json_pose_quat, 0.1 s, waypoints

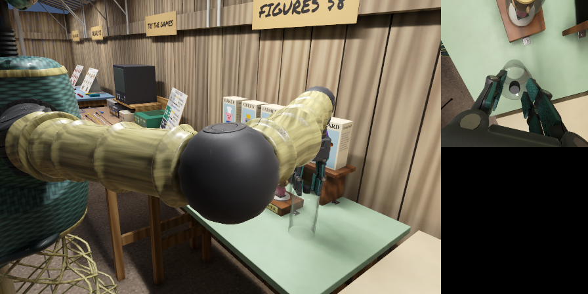R 691 -472 151, 0 -1 -100, 86 -51 0, 40. Base. Camera 94 -955 505, 51 80 -32, 85 -53 2
{"arm": {"position": [0.691, -0.472, 0.151], "rotation": [0.003, 0.869, 0.494, -0.002], "gripper": 0.040}, "base": [0.000, 0.000, 0.000]}

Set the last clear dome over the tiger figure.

{"arm": {"position": [0.692, -0.472, 0.152], "rotation": [0.003, 0.869, 0.494, 0.001], "gripper": 0.008}}
